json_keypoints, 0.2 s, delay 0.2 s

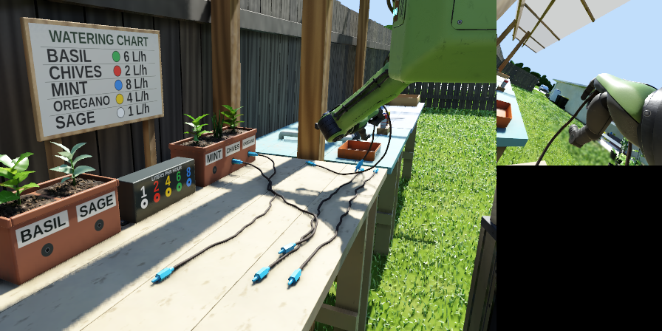R 46 -764 159, -54 -64 -55, -45 -34 83, 40, tips 15 9 115, 15 85 117, 6 44 74, -10 40 66. Base. Camera 221 553 370, 18 -95 -26, -98 -18 0
{"arm": {"points": [110.2, -687.6, 224.9, 59.4, -754.0, 133.8, 32.6, -774.4, 183.2], "thumb": [15.3, 9.4, 115.3], "index": [14.9, 84.6, 116.6], "middle": [6.1, 43.7, 74.0], "ring": [-10.0, 40.3, 65.8]}, "base": [0.0, 0.0, 0.000]}

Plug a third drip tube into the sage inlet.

{"arm": {"points": [114.1, -684.2, 224.5, 62.1, -751.1, 135.1, 37.8, -770.6, 181.2], "thumb": [15.3, 14.4, 108.3], "index": [14.8, 84.4, 116.7], "middle": [6.1, 43.6, 73.9], "ring": [-10.0, 40.3, 65.7]}, "base": [-0.1, 0.0, 0.000]}
